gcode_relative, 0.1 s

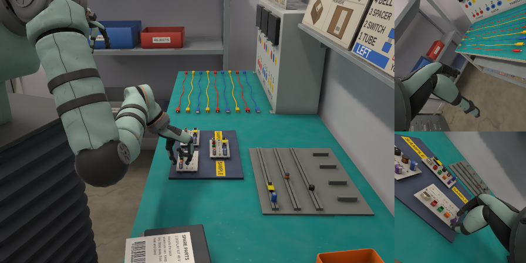R 257 -372 40, 1 1 -100, 35 -94 -1, 11, tips 12 23 104, 13 57 106, 6 36 62. L 554 82 255, 0 0 -100, -100 0 0, 81, tips 13 10 103, 18 -89 104, 3 -89 105. Base. Camera -488 -741 511, 83 36 -42, 39 -92 -2

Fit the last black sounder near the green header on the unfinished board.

T1 G91 G1 X0.0 Y-3.9 Z8.4 A0.0 B0.0 C0.0 S11.4
